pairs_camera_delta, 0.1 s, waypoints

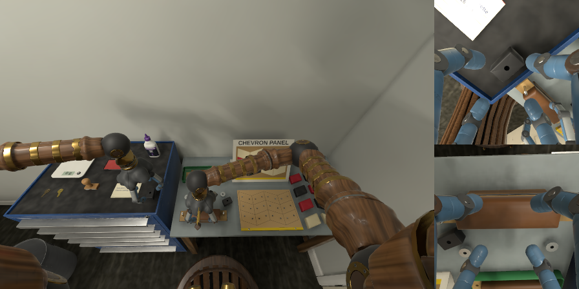R -70 325 756, 0 68 73, -70 -52 49, 88, tips 0 -54 179, 53 0 178, 0 54 179, -54 0 178. L -320 196 698, 1 68 73, -2 -73 68, 76, tips 0 47 179, 50 0 179, 0 -49 180, -50 0 180. Base. Camera 887, 0 -68 -73

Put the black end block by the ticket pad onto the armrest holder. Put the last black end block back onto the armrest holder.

R: position x=+0 y=+0 z=+0 rotation rx=+0.2 ry=-0.6 rz=-0.4 grip=+1 thumb thumb_x=+0 thumb_y=+1 thumb_z=+0 index index_x=-1 index_y=-1 index_z=+0 middle middle_x=+0 middle_y=+0 middle_z=+0 ring ring_x=+0 ring_y=+0 ring_z=+0 | L: position x=+0 y=+0 z=+0 rotation rx=+0.1 ry=+0.0 rz=-0.2 grip=-6 thumb thumb_x=+0 thumb_y=-1 thumb_z=+0 index index_x=-5 index_y=+0 index_z=+0 middle middle_x=+0 middle_y=+4 middle_z=-1 ring ring_x=+7 ring_y=+0 ring_z=-1 | base forward=+0 left=+0 turn_left=+0.0
